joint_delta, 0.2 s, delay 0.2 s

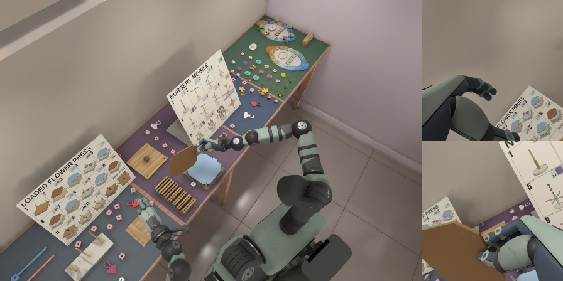R joints 104 39 66 105 4 13 15, 574 26 237, 5 97 -22, 97 -10 -23, 0, tips 13 32 104, 21 43 106, 5 45 105, -8 35 48. L joints 156 101 83 139 73 15 -54, 421 369 386, 71 0 -71, -71 -1 -71, 63, tips 12 -1 105, 20 -77 105, 5 -77 106, -8 -34 55. Torso joints 672. Base. Camera 29 432 1407, 40 -36 -84, -62 -78 4

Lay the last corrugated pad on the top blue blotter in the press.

R470529515600568642738500t502520492i496489495m499490495r500501499 L500500500500500500500501t500500500i500500500m500500500r500500500 B500500500
